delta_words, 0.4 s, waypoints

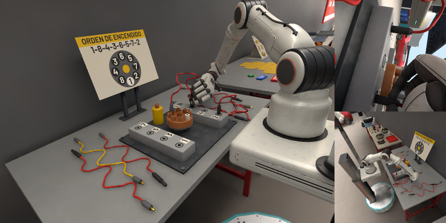R 88 417 984, -86 48 -17, 15 -9 -99, 0, tips 20 53 152, 26 83 155, 9 64 89, -14 60 80, -31 59 72. Base. Camera 1328, -3 43 90, 100 7 0

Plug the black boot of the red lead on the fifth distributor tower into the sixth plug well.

R left 1 down 1 tipaway 0t509526487i505475486m500500500r500500500l501500500 B500500500
